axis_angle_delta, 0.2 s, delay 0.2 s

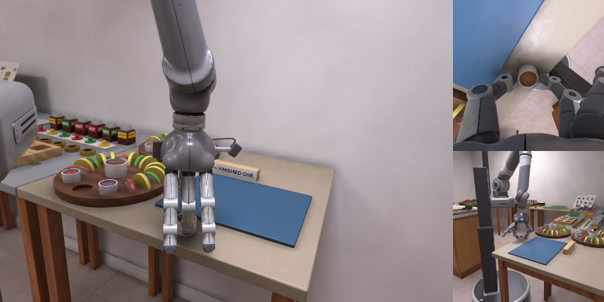R 164 -334 37, -5 1 -100, -97 22 5, 39, tips 0 -33 176, 30 124 157, 0 29 179, -30 124 157. Base. Camera -326 -196 333, 88 -38 -29, -38 -92 7

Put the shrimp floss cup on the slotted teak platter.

position: 0.0 0.0 1.1; gripper: 2.3; thumb: 0.0 0.5 -0.1; index: 0.0 -0.8 0.6; middle: 0.0 -0.7 -0.2; ring: 0.0 -1.1 0.9
base: 0.0 0.0 0.0
